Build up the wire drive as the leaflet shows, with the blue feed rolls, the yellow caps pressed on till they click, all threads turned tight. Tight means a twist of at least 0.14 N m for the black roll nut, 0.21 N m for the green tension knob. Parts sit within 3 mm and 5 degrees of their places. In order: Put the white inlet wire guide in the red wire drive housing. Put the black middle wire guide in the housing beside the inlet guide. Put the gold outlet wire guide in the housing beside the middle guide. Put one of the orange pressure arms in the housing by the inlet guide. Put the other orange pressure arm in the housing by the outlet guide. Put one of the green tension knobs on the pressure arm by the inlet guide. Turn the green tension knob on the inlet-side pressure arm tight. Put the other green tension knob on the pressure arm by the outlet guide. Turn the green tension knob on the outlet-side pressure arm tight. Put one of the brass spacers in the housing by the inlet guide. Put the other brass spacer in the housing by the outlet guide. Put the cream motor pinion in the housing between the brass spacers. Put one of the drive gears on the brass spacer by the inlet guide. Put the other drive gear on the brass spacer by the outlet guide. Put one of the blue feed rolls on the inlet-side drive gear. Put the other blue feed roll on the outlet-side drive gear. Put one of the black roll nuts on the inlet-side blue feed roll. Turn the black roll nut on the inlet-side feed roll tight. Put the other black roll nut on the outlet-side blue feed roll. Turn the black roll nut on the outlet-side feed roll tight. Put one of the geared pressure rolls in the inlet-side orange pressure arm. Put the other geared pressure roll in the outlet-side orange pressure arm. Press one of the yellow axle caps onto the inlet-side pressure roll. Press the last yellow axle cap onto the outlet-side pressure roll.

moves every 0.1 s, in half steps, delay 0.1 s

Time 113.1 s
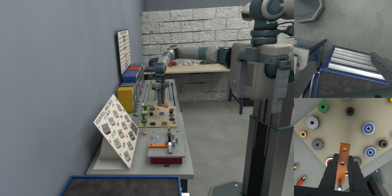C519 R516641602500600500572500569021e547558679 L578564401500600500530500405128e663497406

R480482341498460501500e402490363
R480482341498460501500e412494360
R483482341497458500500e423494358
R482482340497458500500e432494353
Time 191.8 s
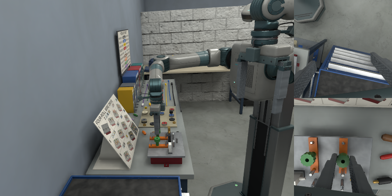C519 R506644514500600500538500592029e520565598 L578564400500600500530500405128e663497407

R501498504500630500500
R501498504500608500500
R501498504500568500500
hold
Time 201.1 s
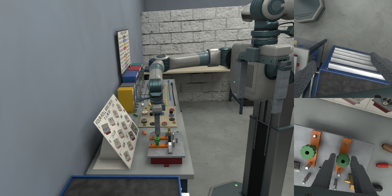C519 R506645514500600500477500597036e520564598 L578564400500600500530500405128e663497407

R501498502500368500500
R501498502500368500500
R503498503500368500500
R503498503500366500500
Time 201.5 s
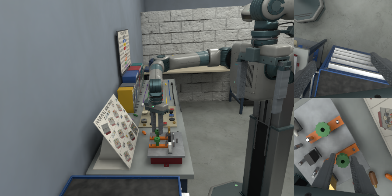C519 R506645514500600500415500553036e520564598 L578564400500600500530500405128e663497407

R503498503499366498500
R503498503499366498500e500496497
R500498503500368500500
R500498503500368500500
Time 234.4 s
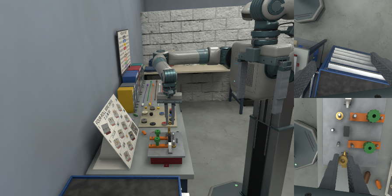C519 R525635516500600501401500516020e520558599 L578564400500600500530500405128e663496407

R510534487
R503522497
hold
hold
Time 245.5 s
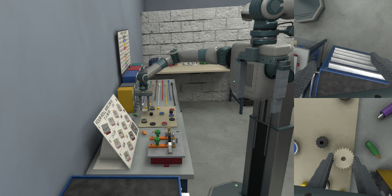C519 R487660642500600500401500516045e555565687 L578564401500600500530500405128e663496407

R529400417500516500500e484464487
R542432380502530499500e467472470
R548458359502540499500
R552476351499546498500
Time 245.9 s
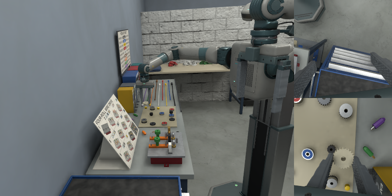C519 R491644628500600500404499527045e551560684 L578564401500600500530500405128e663496407

R552482348499548498500
R553484347499550498500
R553482347499550498500e431496417
R553482347498550501500e434492407
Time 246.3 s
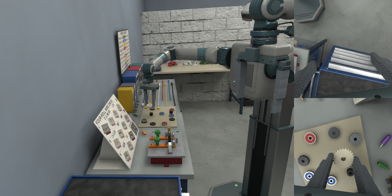C519 R500641602500600501415500553045e541560672 L578564401500600500530500405128e663496407

R552482348498550501500e434492398
R552484348500552500500e436494391
R552482348499552498500e437496377
R552482348499550498500e443494372
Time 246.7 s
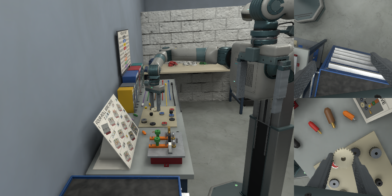C519 R508638576500600501435499576045e530558654 L578564400500600500530500405128e663496407

R555482348498550501500e450496367
R553484350498550501500e457496363
R553482350498550501500e465494357
R553482350499550498500
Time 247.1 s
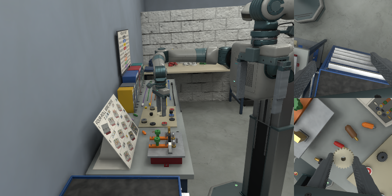C519 R517636550500600501460499592045e522557631 L578564400500600500530500405128e663496407

R553482350499550498500
R552482348498550501500
R552486351498550501500
R549494361498542501500
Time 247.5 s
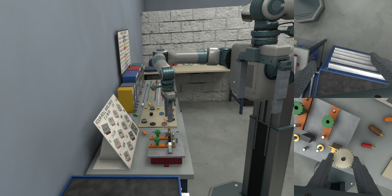C519 R525633524500600501488499599045e520556604 L578564400500600500530500405128e663497407

R544508376498534501500
R531534413498520501500
R518554450
R509558482
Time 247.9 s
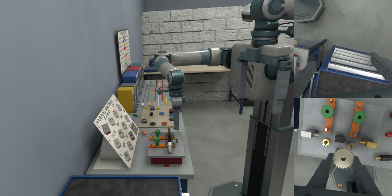C519 R532636504500600501507499600045e522559587 L578564400500600500530500405128e663497407

R503544497
R503526503
hold
hold
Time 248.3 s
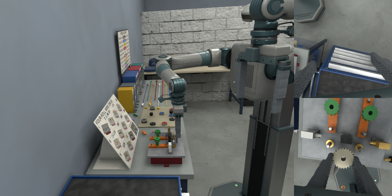C519 R532643502500600500507500600045e522563586 L578564401500600500530500405128e663497407

hold
hold
hold
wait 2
R500498506
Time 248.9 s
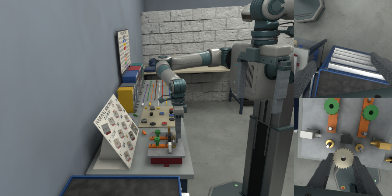C519 R532644502500600500507500600045e522563586 L578564400500600500530500405128e663497407

hold
hold
R501498504
hold
hold
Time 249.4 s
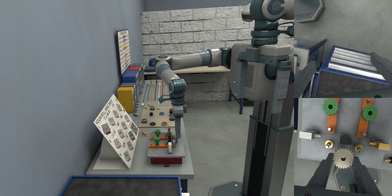C519 R532644503500600500507500600045e522563586 L578564400500600500530500405128e663497407

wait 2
R501504502
R501508502
R501512502
R501512502
R503512503
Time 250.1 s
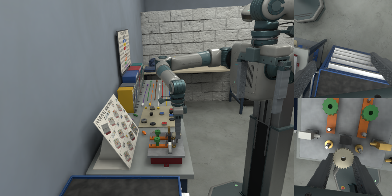C519 R532645503500600500507500600045e522565586 L578564400500600500530500405128e663497407

R503512503
R503512503
R500514503
R500514503
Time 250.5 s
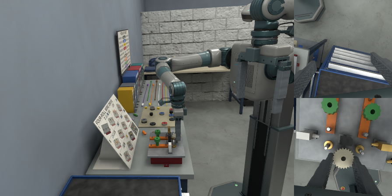C519 R532648502500600500507500600045e522566586 L578564400500600500530500405128e663497407

R500512503e502504496
R501512504e502504496
R501512504e502504496
R501514504
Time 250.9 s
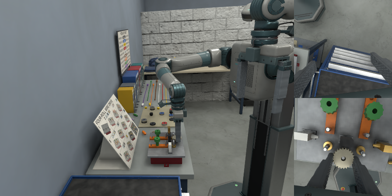C519 R532650502500600500507500600045e522567586 L578564400500600500530500405128e663496407

R500514503
R500514503
hold
hold
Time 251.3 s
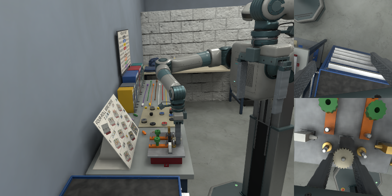C519 R532653502500600500507500600045e522568585 L578564400500600500530500405128e663496407

hold
R501500504500500500510
R501500504500500500507
R503498503
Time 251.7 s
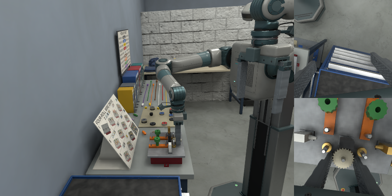C519 R532653503500600500507500600055e522569586 L578564400500600500530500405128e663496407

hold
hold
hold
hold
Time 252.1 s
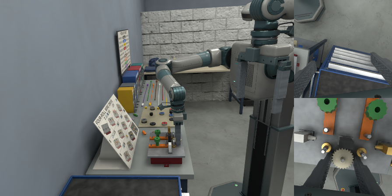C519 R532653503500600500507500600052e522568586 L578564400500600500530500405128e663496407

hold
R501478502
R500454503
R501418504
R502398514
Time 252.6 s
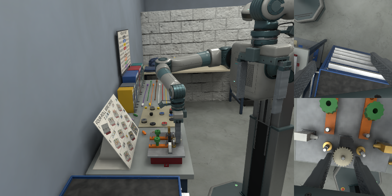C519 R532647503500600500507500600052e522565586 L578564400500600500530500405128e663496407

R504410551
R505440595500498500500
R505478632500496500500
R505502648
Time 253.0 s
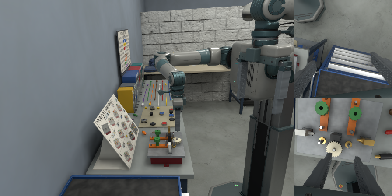C519 R533635515499600500506500600052e520557599 L578564400500600500530500405128e663496407

R506518652502496499500e499508640
R508524654502496499500e509510640
R508526651502496499500e516510642
R508526654502496499500e525510647
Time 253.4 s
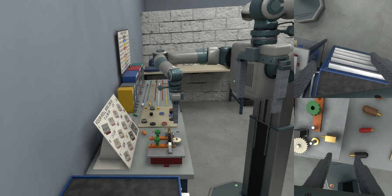C519 R533639540499600500504500600052e521559624 L578564400500600500530500405128e663496407

R508524654502496499500e536510650
R508524654502496499500e545508648
R508524654502496499500
R506526652502496499500
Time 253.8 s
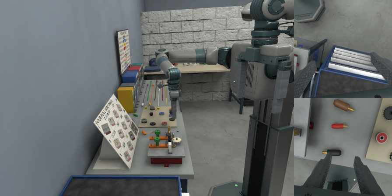C519 R534643566500600500502500600052e528560650 L578564400500600500530500405128e663497407

R508524651502496499500
R508528648500496500500
R507532638e590510623
R506536624e584508602
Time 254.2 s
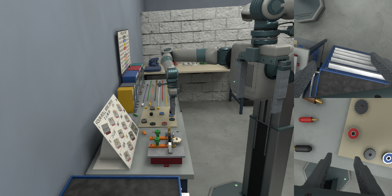C519 R535648591500600499499501600052e543563675 L578564400500600500530500405128e663497407

R505538604e572508578
R505538583e558508558
R502530558e541510539
R501520538e525504523
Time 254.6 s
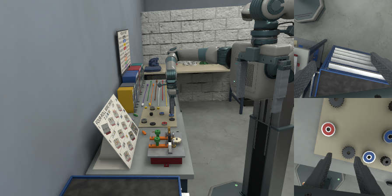C519 R536654607500600499499501600052e554564687 L578564401500600500530500405128e663496407

R503510521e511504507
hold
hold
hold
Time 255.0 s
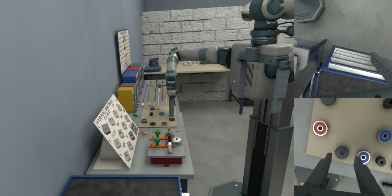C519 R536656609500600500499500600052e556564688 L578564401500600500530500405128e663496407

R503498500500498500500
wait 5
R502500499
hold
hold
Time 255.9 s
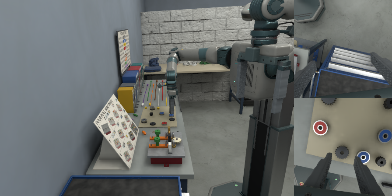C519 R536656609500600500498500600052e556564688 L578564401500600500530500405128e663496407

R502498499
hold
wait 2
R503520500
R504542499
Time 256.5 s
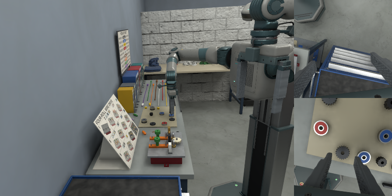C519 R536656609500600500498500600052e556565688 L578564401500600500530500405128e663496407

R504562499
R503566500
R503558500
R503542500
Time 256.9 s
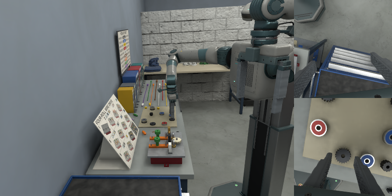C519 R536666609500600500498500600052e554569686 L578564400500600500530500405128e663496407

R503524500
hold
hold
hold
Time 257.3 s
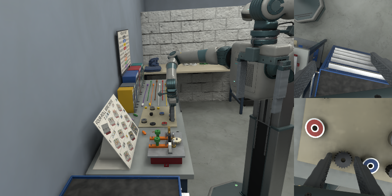C519 R536670608500600500498500600052e554571685 L578564401500600500530500405128e663496407

hold
R501498502500500500460
R501498502500500500460
R501498502500500500460
R500498500500500500490
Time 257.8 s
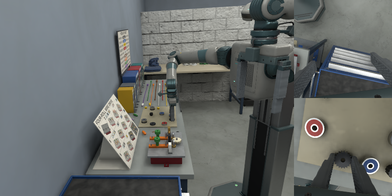C519 R536670609500600500498500600038e554571685 L578564401500600500530500405128e663496407

R500498500500500500490
R500498500500500500490
R503498500
hold
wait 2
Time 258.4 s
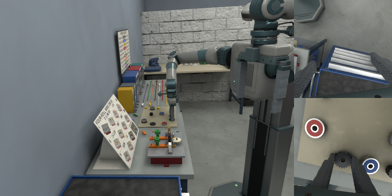C519 R536670608500600500498500600038e553571685 L578564401500600500530500405128e663496407

hold
R501478502
R501452502
R502416499e505460509
R501392492
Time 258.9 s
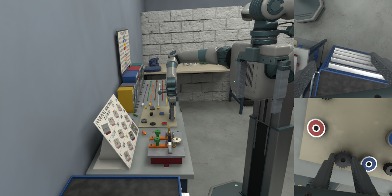C519 R536664608500600500498500600038e555568687 L578564401500600500530500405128e663496407

R499386462500494500500
R496396427500484500500
R492424389502468499500
R489452364502454499500e395478377
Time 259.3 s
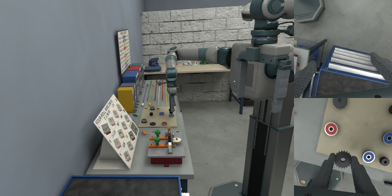C519 R535646598500600500490500600038e548561681 L578563401500600500530500405128e663496407

R488472350502446499500e392484355
R488478347500444500500e404486351
R490478346498444501500e417488347
R491478347498442501500e430486347
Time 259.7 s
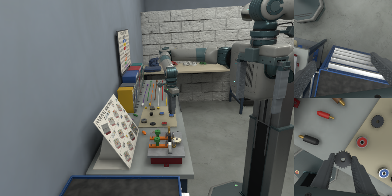C519 R532642573501600501459499591038e531559655 L577564400500600500530500405128e663496407

R491478350498442501500
R489480349497442500500
R486478349497442500500
R488480347497442500500
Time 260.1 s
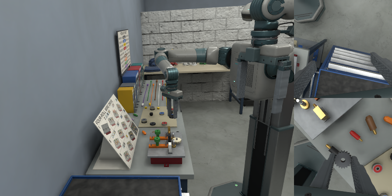C519 R530639546501600501431500572038e522557629 L578564400500600500530500405128e663496407

R488480350498442501500e483490351
R489480349498444501500
R488478350497444503500
R489478352496444501500
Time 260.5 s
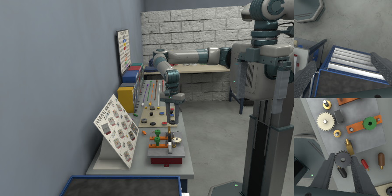C519 R528636520501600501411500545038e520556603 L578564400500600500530500405128e663497407

R488482360497448503500
R490490374498454501500
R492510401498470501500
R493530433498484501500
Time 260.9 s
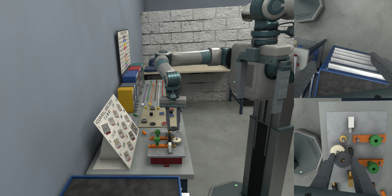C519 R526634498501600501402500518038e523556582 L578564400500600500530500405128e663497407

R496540464
R498536488
R500522500
hold
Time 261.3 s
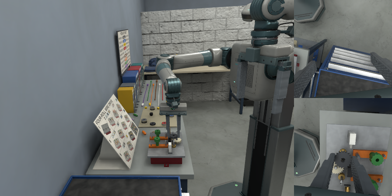C519 R525641493500600500401500516038e524560577 L578564400500600500530500405128e663497407

hold
hold
hold
hold
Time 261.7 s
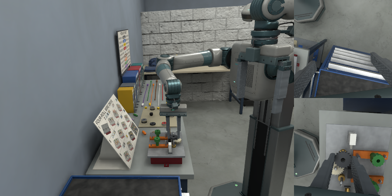C519 R526641493500600500401500516038e524561577 L578564400500600500530500405128e663497407

R501496504
R501496507
hold
hold
hold
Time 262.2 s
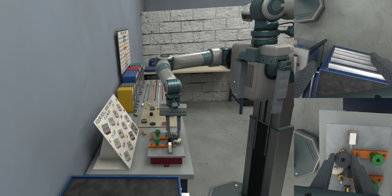C519 R525641493500600500401500516038e524561578 L578564400500600500530500405128e663497407

R501498502
R501502502
R503508503
R503512503
R503512503
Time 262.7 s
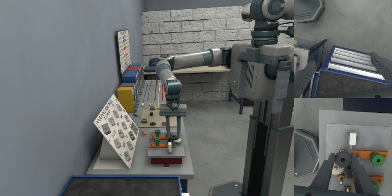C519 R526642493500600500401500516038e524562577 L578564400500600500530500405128e663497407

R503512503
R503512503
R501512504
R501512504
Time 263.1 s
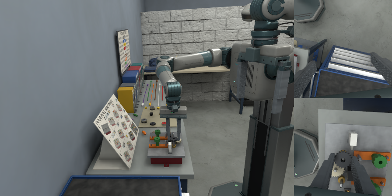C519 R526645493500600500401500516038e524563577 L578564400500600500530500405128e663497407

R501512504
R503512503
R501512502
R501512502
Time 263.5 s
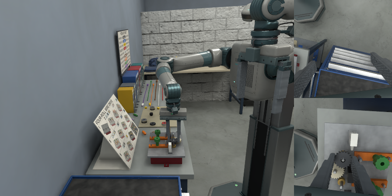C519 R526647493500600500401500516038e524564577 L578564400500600500530500405128e663497407

R503514503
R503512503
R503512503
R501512504
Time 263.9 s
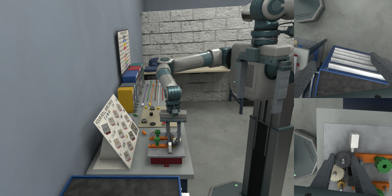C519 R526650493500600500401500516038e524566577 L578564400500600500530500405128e663497407

R501512504
R501510504
R503506503
hold
